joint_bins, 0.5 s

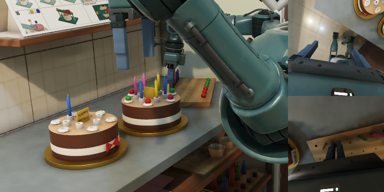R joints 115 71 -116 77 99 -82 -5, 490 -509 56, 14 2 -99, 17 -99 0, 7. L joints 155 43 -112 110 141 -100 62, 307 173 287, 0 0 -100, 0 -100 0, 110. Torso joints 281. Base. Camera -16 891 427, 39 -88 -27, -92 -38 -6

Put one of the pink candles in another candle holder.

134 126 133 126 128 118 128 10 128 128 128 128 128 128 128 255 128 128 128 128
